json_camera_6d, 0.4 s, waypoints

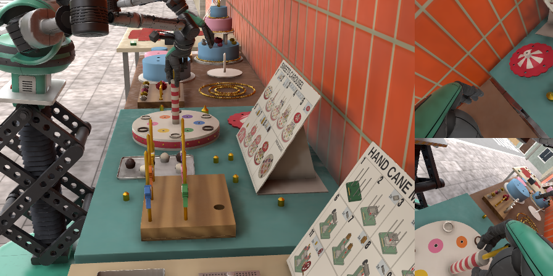R -109 -189 1628, 1 93 37, -37 -33 87, 29, tips 15 24 124, 24 68 125, 7 69 125, -10 40 66, -22 39 59. L -45 -371 1943, 0 93 37, -100 -4 8, 96, tips 15 12 123, 21 -106 124, 4 -106 125, -13 -107 122, -28 -104 102. Base. Camera 573, -1 -93 -37
{"right": {"position": [-0.109, -0.189, 1.628], "rotation": [-0.928, 0.148, -0.342, -0.372, -0.335, 0.866], "gripper": 0.029, "thumb": [0.015, 0.024, 0.124], "index": [0.024, 0.068, 0.125], "middle": [0.007, 0.069, 0.125], "ring": [-0.010, 0.040, 0.066], "little": [-0.022, 0.039, 0.059]}, "left": {"position": [-0.045, -0.371, 1.943], "rotation": [-0.092, 0.370, -0.924, -0.996, -0.038, 0.084], "gripper": 0.096, "thumb": [0.015, 0.012, 0.123], "index": [0.021, -0.106, 0.124], "middle": [0.004, -0.106, 0.125], "ring": [-0.013, -0.107, 0.122], "little": [-0.028, -0.104, 0.102]}, "base": [0.000, 0.000, 0.000]}

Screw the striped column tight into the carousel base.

{"right": {"position": [-0.110, -0.190, 1.628], "rotation": [-0.519, 0.317, -0.794, -0.855, -0.188, 0.484], "gripper": 0.029, "thumb": [0.015, 0.024, 0.124], "index": [0.024, 0.068, 0.125], "middle": [0.007, 0.069, 0.125], "ring": [-0.010, 0.040, 0.065], "little": [-0.021, 0.039, 0.058]}, "left": {"position": [-0.044, -0.371, 1.942], "rotation": [-0.093, 0.369, -0.925, -0.996, -0.039, 0.084], "gripper": 0.096, "thumb": [0.015, 0.012, 0.123], "index": [0.021, -0.106, 0.124], "middle": [0.004, -0.106, 0.125], "ring": [-0.013, -0.107, 0.122], "little": [-0.028, -0.104, 0.102]}, "base": [0.000, 0.000, 0.000]}
